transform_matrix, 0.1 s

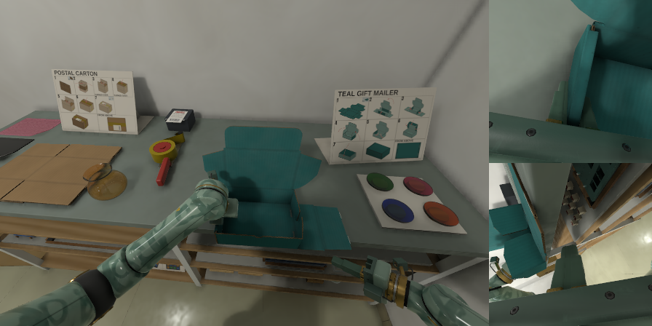R 357 -243 817, 51 75 -42, -23 -35 -91, 0. L 463 107 860, 41 1 -91, 2 -100 0, 9. Base. Head 5 43. Camera 143 7 1391, 72 6 -69, 9 -100 0
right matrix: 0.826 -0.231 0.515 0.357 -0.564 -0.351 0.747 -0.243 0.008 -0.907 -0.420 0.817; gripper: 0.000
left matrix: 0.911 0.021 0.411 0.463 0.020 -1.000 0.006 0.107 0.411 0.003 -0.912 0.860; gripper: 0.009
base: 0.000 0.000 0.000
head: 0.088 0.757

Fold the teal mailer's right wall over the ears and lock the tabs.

right matrix: 0.823 -0.235 0.518 0.382 -0.568 -0.353 0.743 -0.243 0.008 -0.906 -0.424 0.807
left matrix: 0.908 0.021 0.419 0.463 0.020 -1.000 0.006 0.107 0.419 0.003 -0.908 0.854; gripper: 0.000
